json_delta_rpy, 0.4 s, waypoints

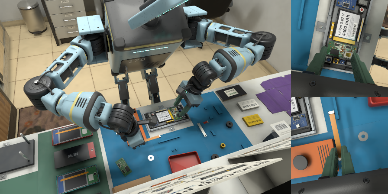R 530 -148 54, -2 35 -94, 100 4 -1, 9. L 430 58 59, 0 -32 -95, -100 -3 1, 49. Base. Camera 882 -269 770, -60 22 -77, 30 95 4

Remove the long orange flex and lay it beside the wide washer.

{"right": {"position": {"x": 18.7, "y": -22.7, "z": -37.0}, "rotation": {"roll": -0.2, "pitch": -0.2, "yaw": -0.1}, "grip": 0.00}, "left": {"position": {"x": -6.4, "y": -4.1, "z": -6.1}, "rotation": {"roll": 14.8, "pitch": 0.2, "yaw": 0.1}, "grip": 0.68}, "base": {"forward": 0.0, "left": -0.1, "turn_left": 0.0}}
